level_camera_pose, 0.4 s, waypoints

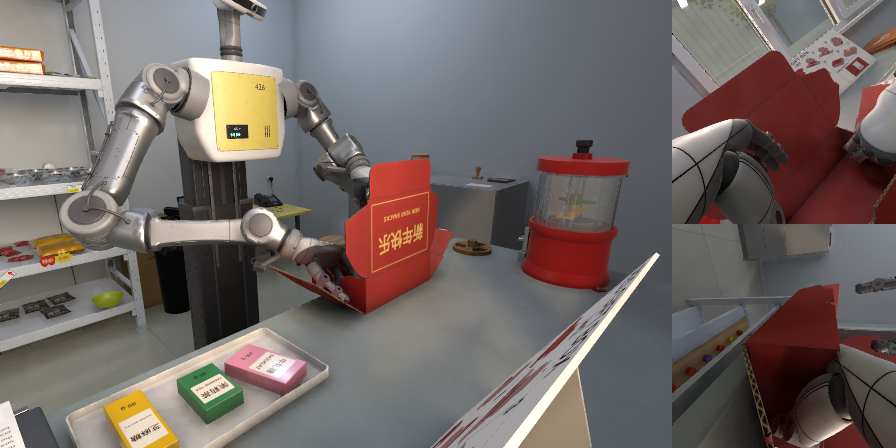R 24 344 725, 57 63 -53, 69 -1 72, 0, tips 16 38 135, 23 52 135, 6 53 133, -11 52 130. L 93 221 879, 16 94 -30, -42 34 84, 88, tips 9 7 134, 25 -96 136, 7 -97 136, -11 -98 131. Base. Camera 1165, 0 25 97, 100 0 0
R506586431557563447569499572000t500500500i500500500m500500500r500500500 L523555470516594470458534584088t500500500i500500500m500500500r500500500 B500500500

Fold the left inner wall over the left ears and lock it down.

R505590431557562446569500573000t503524491i499491496m501499500 L546551481507595469478532592081t500497500i500505500m500505500r500506500
